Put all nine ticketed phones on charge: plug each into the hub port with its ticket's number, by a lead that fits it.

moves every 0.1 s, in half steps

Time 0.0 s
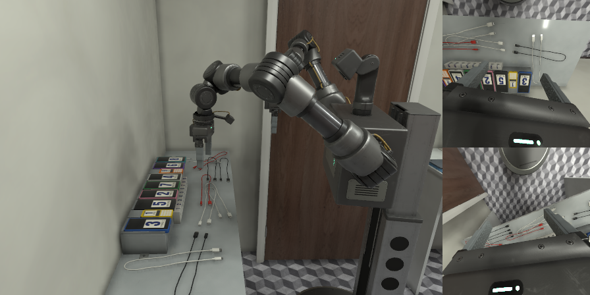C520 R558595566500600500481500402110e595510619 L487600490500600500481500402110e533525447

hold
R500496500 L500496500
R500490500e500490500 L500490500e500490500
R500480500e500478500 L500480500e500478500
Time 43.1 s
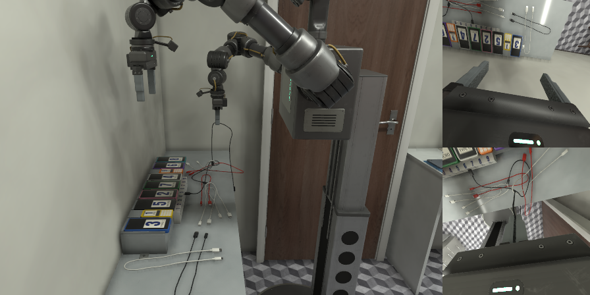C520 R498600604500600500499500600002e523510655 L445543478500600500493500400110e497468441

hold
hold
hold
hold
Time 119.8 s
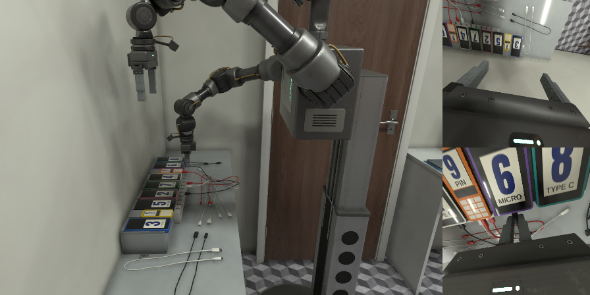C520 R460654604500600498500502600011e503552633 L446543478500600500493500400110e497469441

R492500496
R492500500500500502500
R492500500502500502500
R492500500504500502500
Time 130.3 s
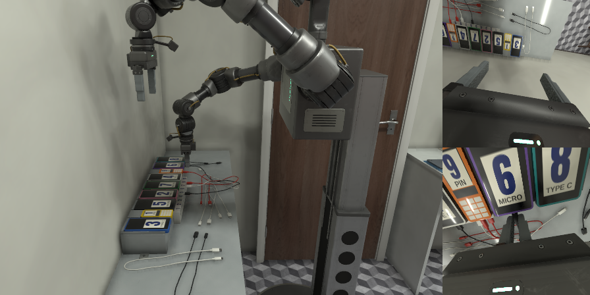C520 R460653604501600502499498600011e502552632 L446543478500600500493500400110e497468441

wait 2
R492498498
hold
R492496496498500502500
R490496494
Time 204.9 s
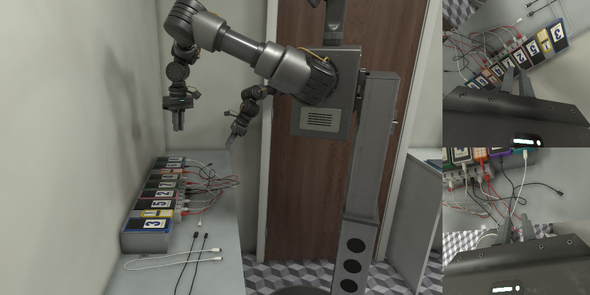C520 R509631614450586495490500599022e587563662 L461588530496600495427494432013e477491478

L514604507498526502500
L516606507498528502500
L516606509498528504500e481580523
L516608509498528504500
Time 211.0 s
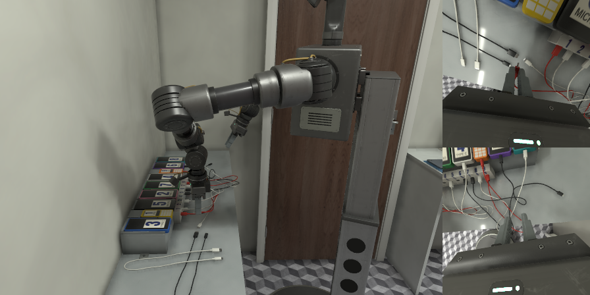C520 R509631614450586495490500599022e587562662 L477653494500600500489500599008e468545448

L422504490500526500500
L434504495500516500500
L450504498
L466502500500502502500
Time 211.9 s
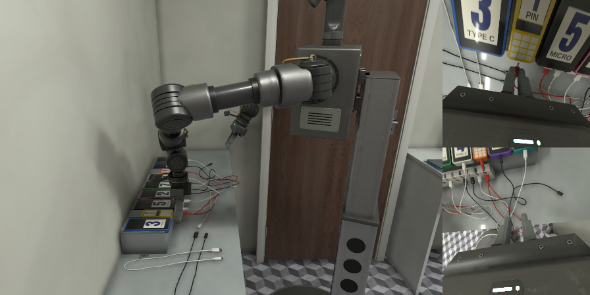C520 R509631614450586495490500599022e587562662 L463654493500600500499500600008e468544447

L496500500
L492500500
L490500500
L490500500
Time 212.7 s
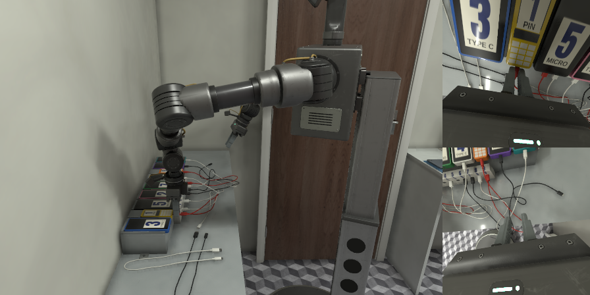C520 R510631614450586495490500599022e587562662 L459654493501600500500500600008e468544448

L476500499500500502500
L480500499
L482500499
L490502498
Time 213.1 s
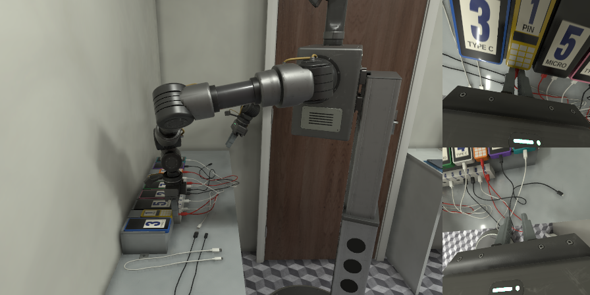C520 R510631614450586495490500599022e587562662 L459654493502600500500500600008e468544449

L500502498
hold
L502500498
hold
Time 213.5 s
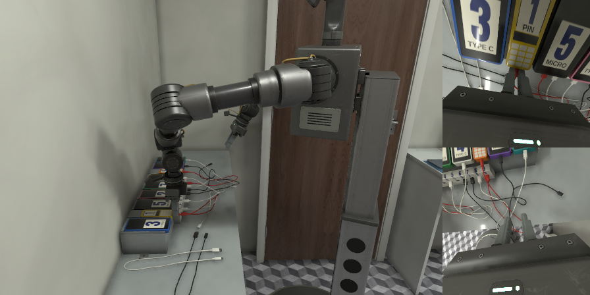C520 R509631614450586495490500599022e587562662 L459654493500600500500500600008e468544448

hold
L500500500
hold
L500500500500500500523
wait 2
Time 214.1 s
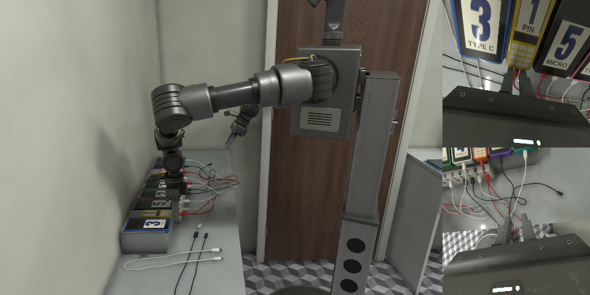C520 R509631614450586495490500599022e587562662 L459654493500600500500500600020e468544448

hold
hold
hold
L506488500500504500500
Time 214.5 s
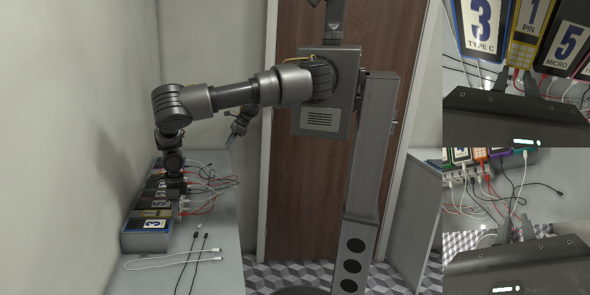C520 R509631614450586495490500599022e587562662 L459654493500600500500500600031e468544448

L516466501500510500500
L524452499500522500500
L528454497500540500500
L528466491500554500500e501480482
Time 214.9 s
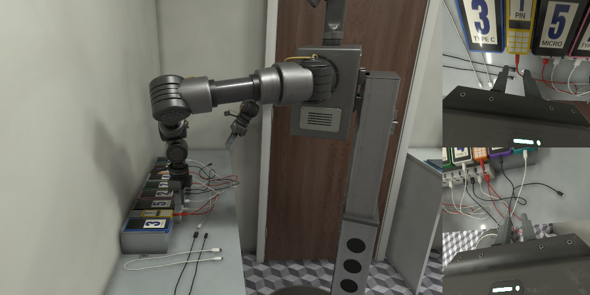C520 R509631614450586495490500599022e587562662 L464645493500600500522500598031e468538445

L527480485500558500500e503492478
L525492477500560498500e503490478
L525498469500560498500e505494476
L528502467500558500500
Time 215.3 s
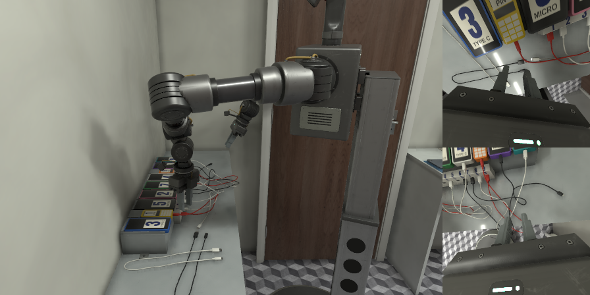C520 R509631614450586495490500599022e587562662 L470643488500600500561500579031e468536440

L530504463500558500500e510510460
L530504465500558500500e510510462
L528502465500558500500e510504466
L526502465500560500500
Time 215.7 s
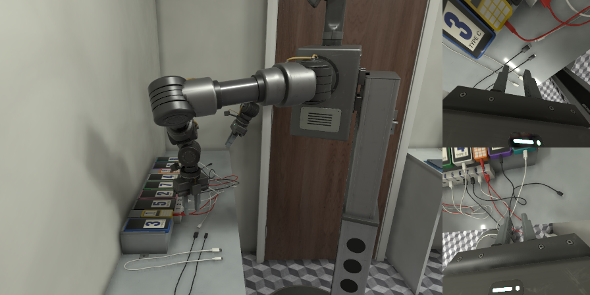C520 R509631614450586495490500599022e587562662 L476644480500600500588500547031e470537433

L528504465500560500500e514512465
L528504465500558500500e516516461
L528506465500558500500e516514465
L525512469500558500500
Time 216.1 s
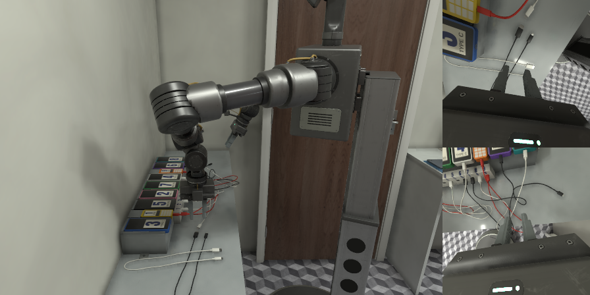C520 R509631614450586495490500599022e587562662 L481645473500600500600500505031e473539425

L521520475500558500500
L517528479498560500500e511526482
L515534483498560500500e513536483
L513540485500558500500e511532488
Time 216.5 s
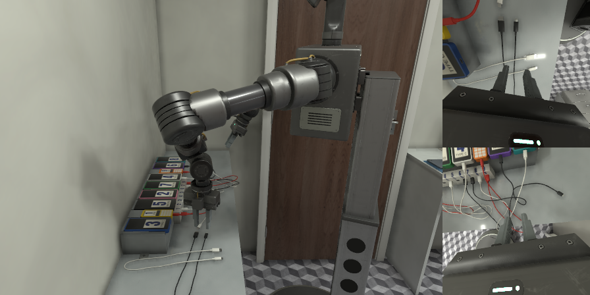C520 R509631614450586495490500599022e587562662 L485651469500600500593500462031e475544421

L513544485500558500500
L513542485500558500500
L511540486500556500500
L511536488500550500500
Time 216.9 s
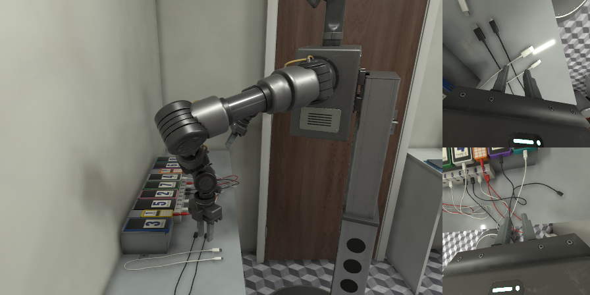C520 R509631614450586495490500599022e587563662 L487660466500600500570500428031e477550420

L508532490500542500500
L506524492500534500500
L504518492500526500500
L502512496500516500500
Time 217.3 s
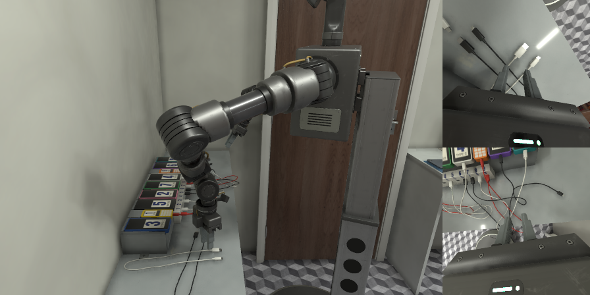C520 R509631614450586495490500599022e587563662 L488665464500600500552500414031e478553420

L502504498
hold
hold
hold
L512512507502508500500
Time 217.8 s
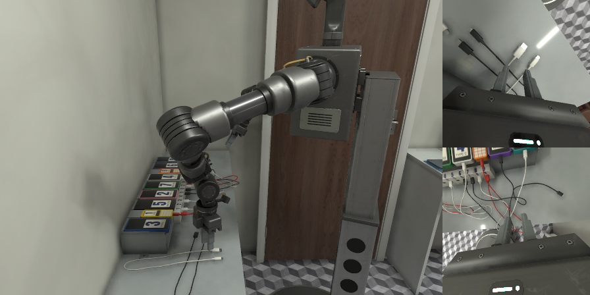C520 R509631614450586495490500599022e587563662 L489665464500600500550500414031e478553420

L521522515502518500500
L527528517500520500500
L523526515500518500500
L521524513500514500500
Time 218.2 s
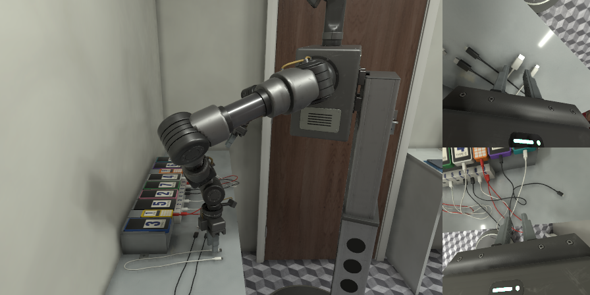C520 R509631614450586495490500599022e587563662 L494671467500600500539500408031e477558424

L514520509500510500500
L508518502
L502514500
L500508500
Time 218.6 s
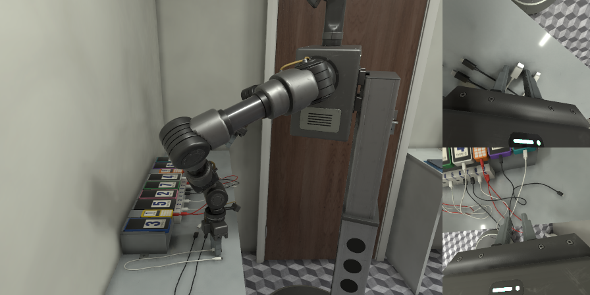C520 R509631614450586495490500599022e587563662 L495675468500600500535500406031e478561426

hold
hold
L500502500500500500469
hold
hold
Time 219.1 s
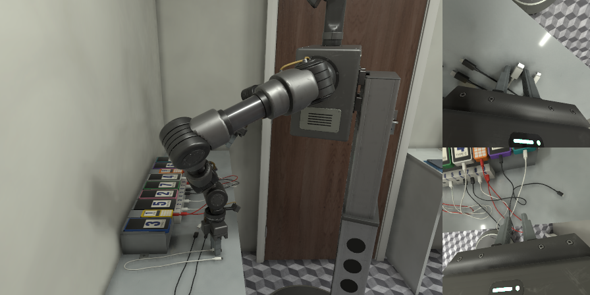C520 R509631614450586495490500599022e587563662 L495675468500600500534500406019e478561426

hold
hold
hold
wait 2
L504486502500486500500e496490502
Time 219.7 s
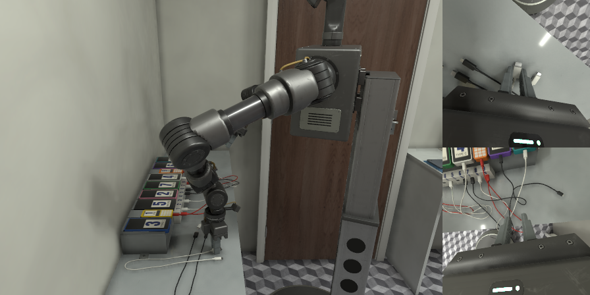C520 R509631614450586495490500599022e587563662 L495675468500600500534500406015e478561426

L508470508500470500500
L515466519500454500500
L523474525500446500500
L527480531500440500500
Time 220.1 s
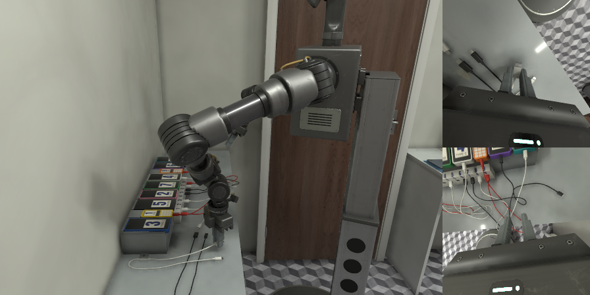C520 R509631614450586495490500599022e587563662 L498669471500600500561500420015e477560427

L524484535500440500500
L516488539500440500500
L510492543500440500500
L508494544500438500500e490508550
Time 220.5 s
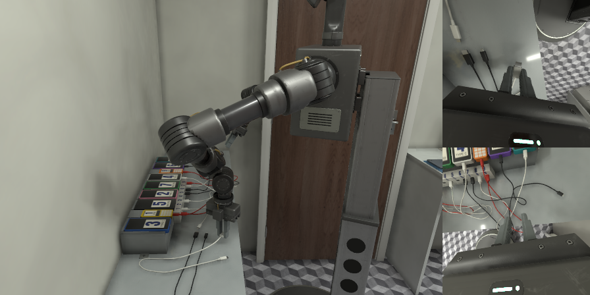C520 R509631614450586495490500599022e587563662 L502666479500600500589500454015e475562434

L506496546500438500500
L506496546500438500500
L506496544500440500500
L506496544500440500500
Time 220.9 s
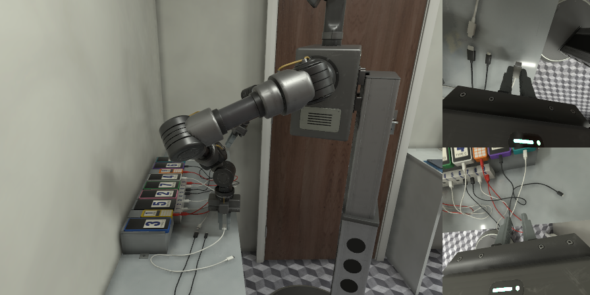C520 R509631614450586495490500599022e587562662 L503665489500600500600500497015e474565444

L506496546500438500500
L506494548500438500500
L504494548500440500500
L502494552500440500500
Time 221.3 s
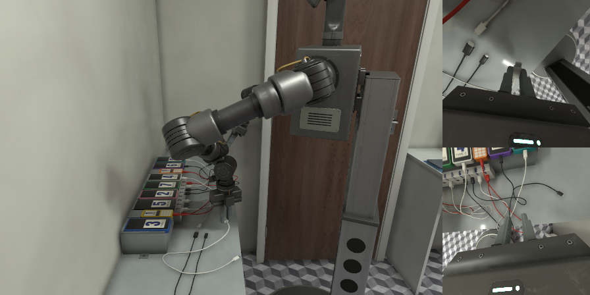C520 R509631614450586495490500599022e587562662 L505664499500600500591500540015e474567453

L497494556500438500500
L495492560500440500500
L493492562500440500500e501500556
L493492564500438500500
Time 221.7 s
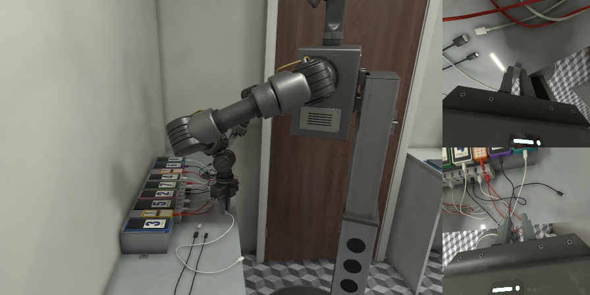C520 R509631614450586495490500599022e587563662 L504663512500600500565500576015e475569464

L491492562500440502500
L485492563500440502500
L471492563500440500500e504488550
L443494559500444500500e496472544
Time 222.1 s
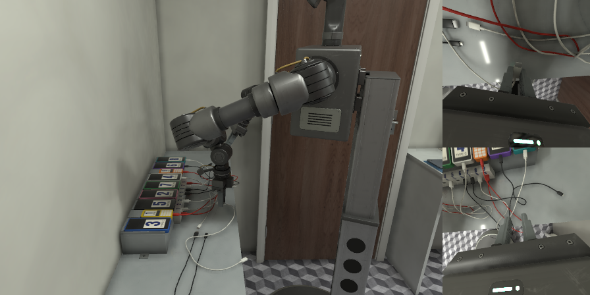C520 R509631614450586495490500599022e587563662 L500661525500600500526500597015e476568475

L418498552500450500500e496474534
L406510534502468500500e499488516
L409522518502484500500
L422528504
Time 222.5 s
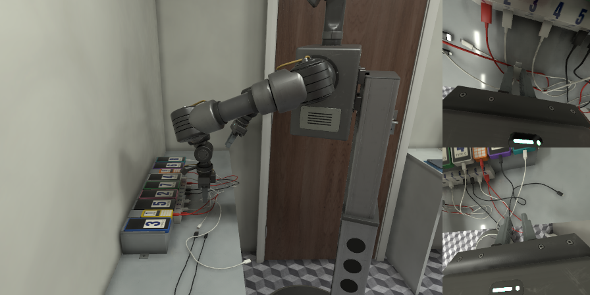C520 R509631614450586495490500599022e587562662 L482663533501600500500500600015e476565481

L438526499
L454522498
L470516499
L486508499
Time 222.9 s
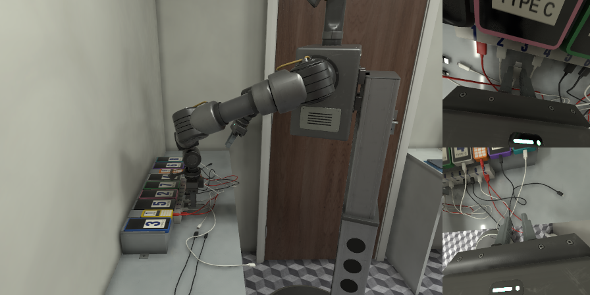C520 R509631614450586495490500599022e587562662 L472668533500600500500500600015e477566482

hold
L500500500
hold
hold
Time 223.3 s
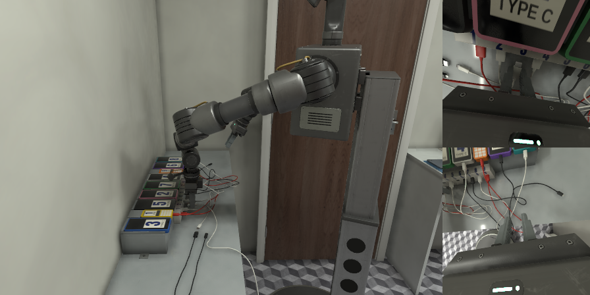C520 R509631614450586495490500599022e587562662 L471668533500600500500500600015e477566482

hold
hold
hold
hold
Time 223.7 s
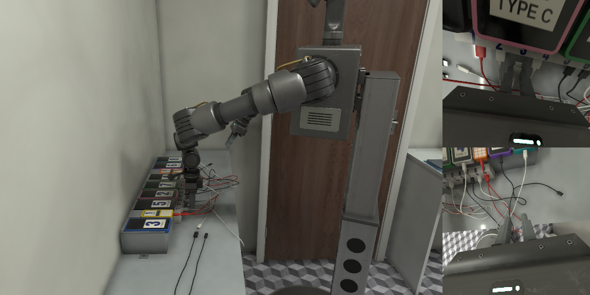C520 R509631614450586495490500599022e587562662 L471668533500600500500500600015e477566482

hold
hold
hold
hold
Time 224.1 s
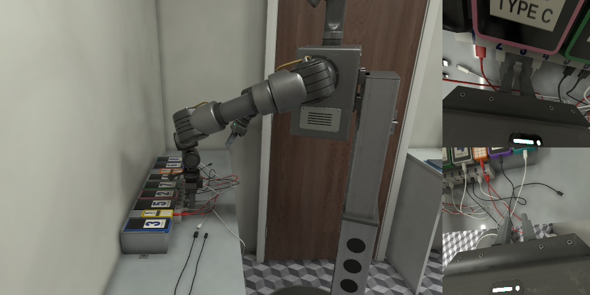C520 R509631614450586495490500599022e587562662 L471668533500600500500500600015e477566482

hold
hold
hold
hold
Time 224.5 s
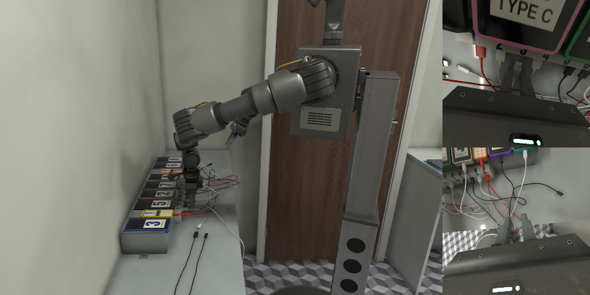C520 R509631614450586495490500599022e587562662 L471668533500600500500500600015e477566482

hold
hold
hold
hold
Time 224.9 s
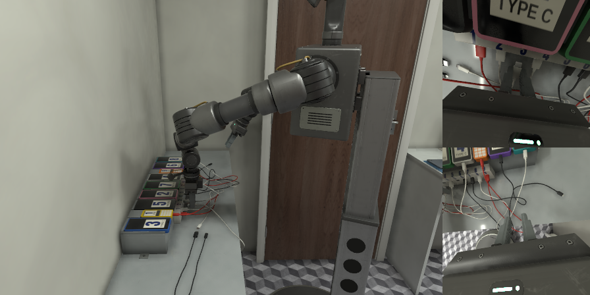C520 R509631614450586495490500599022e587562662 L471668533500600500500500600015e477566482

hold
hold
hold
hold
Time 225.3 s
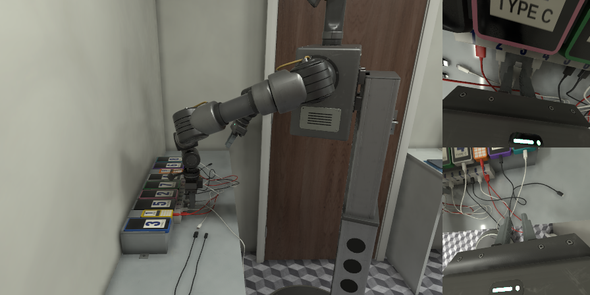C520 R509631614450586495490500599022e587562662 L471668533500600500500500600015e477566482

hold
hold
hold
hold
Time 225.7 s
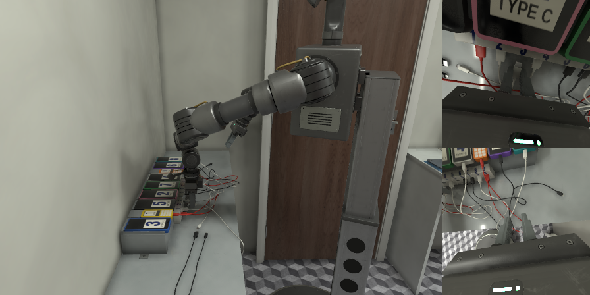C520 R509631614450586495490500599022e587562662 L471668533500600500500500600015e477566482

hold
L484500499
L468500499
L470500501
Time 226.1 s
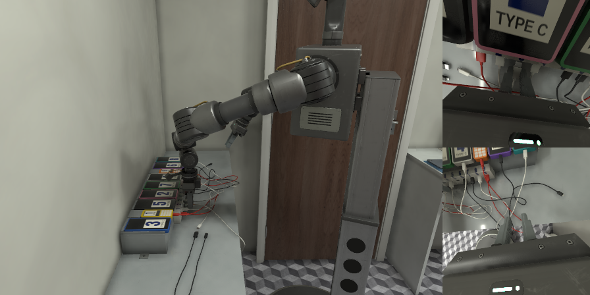C520 R509631614450586495490500599022e587562662 L468668533500600500500500600015e477566483

L482500499
L488500499
L484502499
L478502499
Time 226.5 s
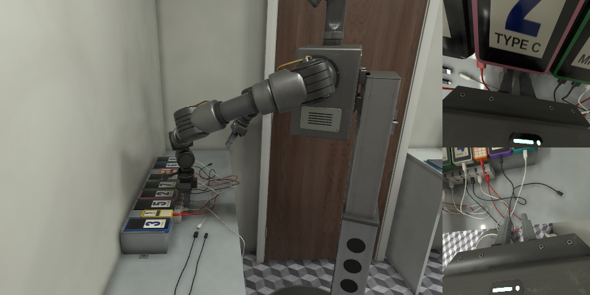C520 R509631614450586495490500599022e587562662 L465668533501600500500500600015e477566484

L472502501
L470502501
L468502501
hold
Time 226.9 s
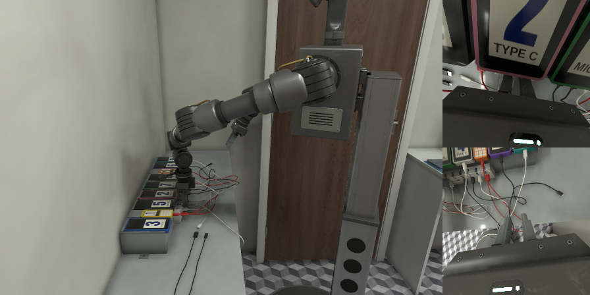C520 R510631614450586495490500599022e587562662 L464668533503600500500500600015e478566485

L472502501
L486502499
L498502500
L502502500
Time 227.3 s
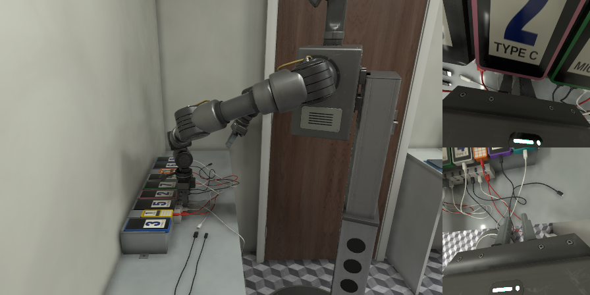C520 R509631614450586495490500599022e587562662 L464668533501600500500500600015e477566484

hold
hold
hold
hold
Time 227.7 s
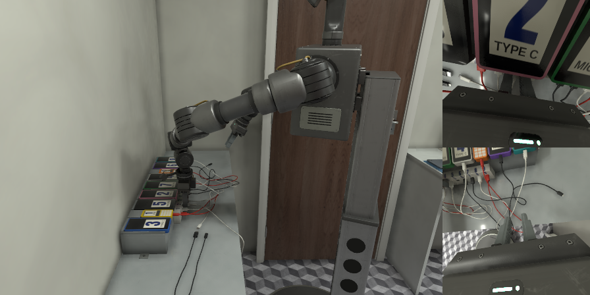C520 R509631614450586495490500599022e587562662 L464668533500600500500500600015e477566484

hold
hold
L502500500
hold
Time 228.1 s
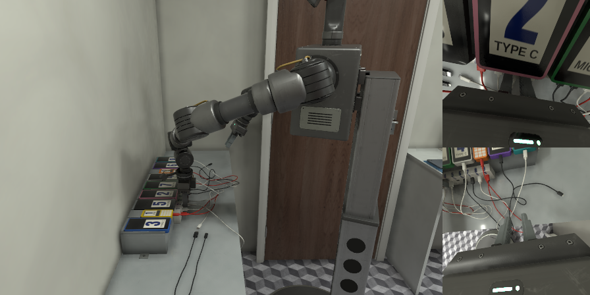C520 R509631614450586495490500599022e587562662 L464668533500600500500500600015e477566484

hold
hold
hold
hold
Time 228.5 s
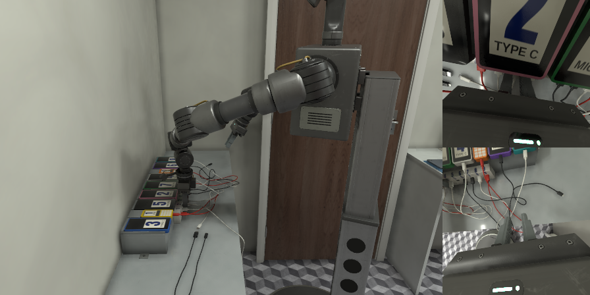C520 R509631614450586495490500599022e587562662 L464668533500600500500500600015e477565484

hold
hold
hold
hold
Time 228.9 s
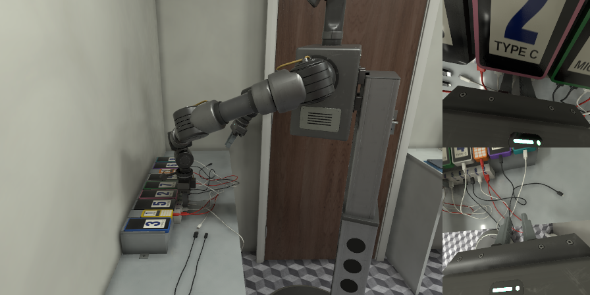C520 R509631614450586495490500599022e587562662 L464668533500600500500500600015e477565484

hold
hold
hold
hold
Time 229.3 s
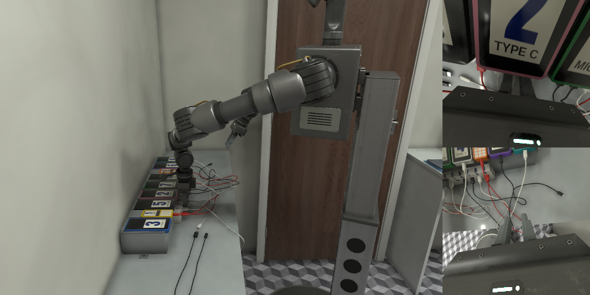C520 R509631614450586495490500599022e587562662 L464668533500600500500500600015e477565484

hold
hold
hold
hold
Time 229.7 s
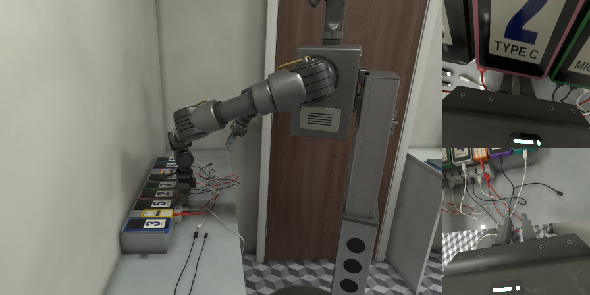C520 R509631614450586495490500599022e587562662 L464668533500600500500500600015e477565484

hold
hold
hold
hold
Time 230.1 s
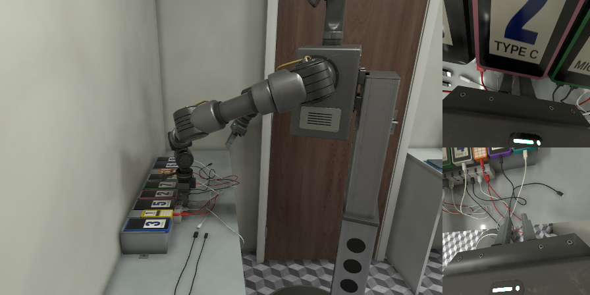C520 R509631614450586495490500599022e587562662 L464668533500600500500500600015e477565484

hold
hold
hold
hold
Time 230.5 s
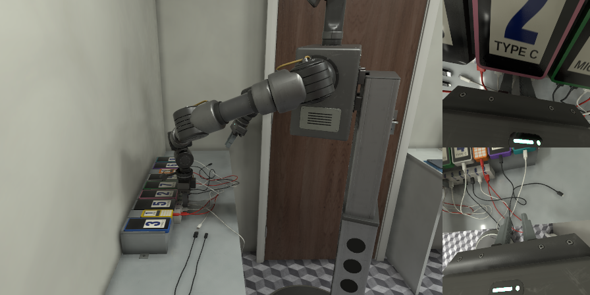C520 R509631614450586495490500599022e587562662 L464668533500600500500500600015e477565484

hold
hold
hold
hold
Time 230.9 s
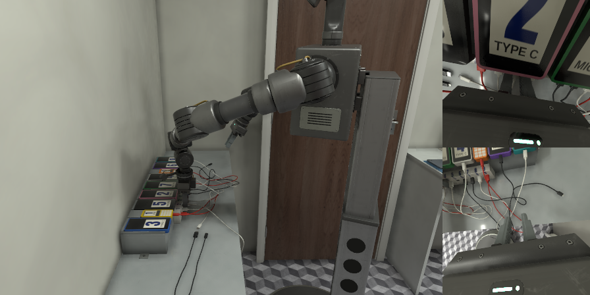C520 R509631614450586495490500599022e587562662 L464668533500600500500500600015e477565484

hold
hold
hold
hold
